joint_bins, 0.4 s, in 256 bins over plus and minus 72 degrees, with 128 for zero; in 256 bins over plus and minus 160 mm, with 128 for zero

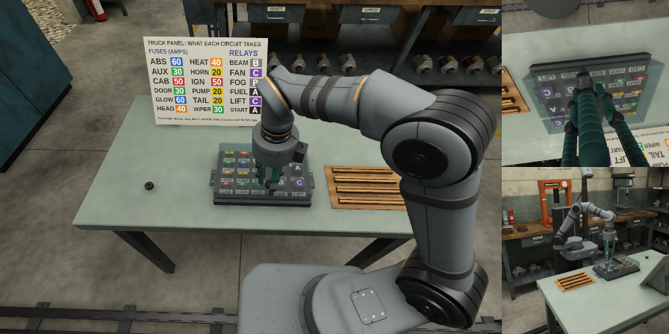R joints 74 -120 26 87 -23 80 166, 368 129 91, 0 0 -100, -61 79 0, 37. Torso joints 622. Base. Head 2 54. Camera 13 171 647, 59 2 -81, 3 -100 0

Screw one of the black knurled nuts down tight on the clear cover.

119 135 123 132 127 130 83 74 128 128 128 128 128 128
